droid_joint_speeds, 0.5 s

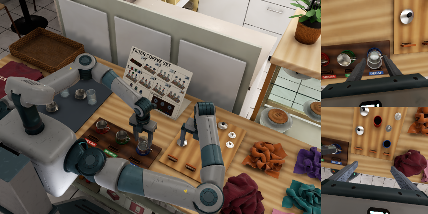R joints 106 85 -88 116 -81 105 -148, 428 -522 236, 0 0 -100, 0 -100 0, 128. L joints 97 -16 -102 88 97 -77 102, 442 -238 94, 0 0 -100, 1 -100 0, 66. Torso joints 650. Base. Camera -382 -718 1381, 61 29 -73, 46 -89 3

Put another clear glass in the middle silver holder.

[0.00, 0.00, 0.00, 0.00, 0.00, 0.00, 0.00, 0.00, 0.08, 0.02, 0.07, 0.02, 0.07, -0.06, -0.01, 0.48, 0.000, 0.000, 0.000, 0.000]
